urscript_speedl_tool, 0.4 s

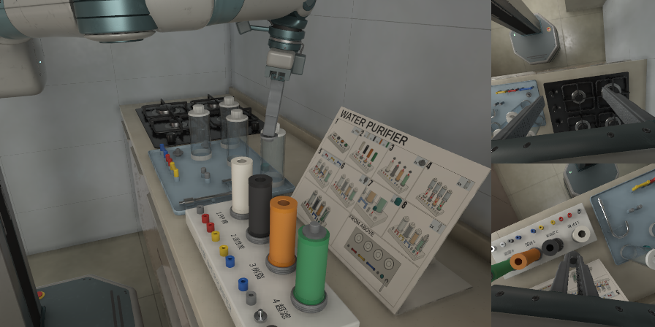R 49 259 771, -15 99 3, 17 0 99, 14. L -472 80 1529, 0 100 0, -38 0 93, 128. Base. Camera 532, 0 40 91, 100 1 0

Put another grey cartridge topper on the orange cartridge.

speedl(in_tool([-0.066, -0.219, -0.015, -0.01, 0.00, 0.01]), a=5) # right
rq_move(255) # right
speedl(in_tool([0.000, -0.001, 0.000, 0.00, 0.00, 0.00]), a=5) # left
rq_move(0) # left
set_base([0.000, 0.000, 0.000])
